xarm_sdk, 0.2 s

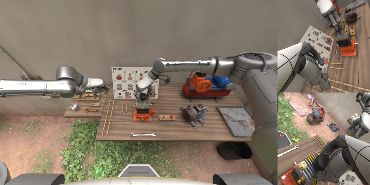R 559 -31 256, 2 0 -100, -39 92 -1, 49, tips 13 18 134, 26 83 136, 7 83 136, -11 44 71. L 549 235 278, 0 0 -100, -61 79 0, 13, tips 16 -30 122, 18 -72 123, 7 -47 80, -11 -43 71. Base. Head 0 49. Camera 134 1 780, 66 0 -75, 0 -100 0
right.set_servo_cartesian([559.2, -31.2, 255.7, -179.5, 0.8, -157.1])
right.set_gripper_position(399)
right.move_thumb(13.3, 18.0, 133.8)
right.move_index(26.1, 82.8, 135.6)
right.move_middle(6.8, 82.9, 135.8)
right.move_ring(-10.7, 43.6, 71.2)
left.set_servo_cartesian([549.2, 234.5, 278.3, -179.9, 0.2, -142.1])
left.set_gripper_position(110)
left.move_thumb(16.4, -30.2, 121.8)
left.move_index(17.6, -72.3, 123.4)
left.move_middle(7.0, -47.2, 79.9)
left.move_ring(-10.6, -43.4, 71.4)
base.move(0.0, 0.0, 0.0)
head.move(0.1, 48.7)

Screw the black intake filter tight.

right.set_servo_cartesian([558.5, -29.7, 256.7, -179.5, 0.0, -127.6])
right.set_gripper_position(398)
right.move_thumb(13.3, 17.6, 133.8)
right.move_index(26.1, 82.7, 135.6)
right.move_ring(-10.7, 43.7, 70.8)
left.set_servo_cartesian([549.3, 234.9, 278.1, -179.9, 0.1, -142.1])
left.set_gripper_position(113)
left.move_thumb(16.2, -29.5, 121.8)
left.move_index(17.2, -72.0, 123.3)
left.move_middle(6.2, -47.5, 80.4)
left.move_ring(-10.6, -43.4, 71.5)
